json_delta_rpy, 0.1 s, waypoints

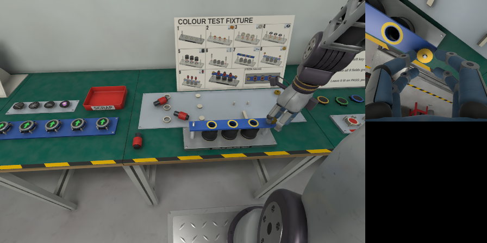R 633 -168 106, 0 0 -100, 55 -84 0, 31, tips 19 -23 147, 18 23 147, -18 22 146, -18 -22 146. Base. Head -4 51. Camera 298 185 546, 63 -4 -78, -7 -100 0

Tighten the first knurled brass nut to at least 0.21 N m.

{"arm": {"position": {"x": 12.8, "y": -7.4, "z": -0.7}, "rotation": {"roll": 0.1, "pitch": 0.0, "yaw": 51.8}, "grip": 0.25, "thumb": {"thumb_x": 0.1, "thumb_y": 0.0, "thumb_z": 0.0}, "index": {"index_x": 0.0, "index_y": -0.4, "index_z": -0.1}, "middle": {"middle_x": 0.0, "middle_y": -0.4, "middle_z": -0.3}, "ring": {"ring_x": 0.0, "ring_y": -0.1, "ring_z": 0.0}}, "base": {"forward": 0.0, "left": -0.7, "turn_left": 0.0}, "head": {"pan": 0.2, "tilt": -0.1}}
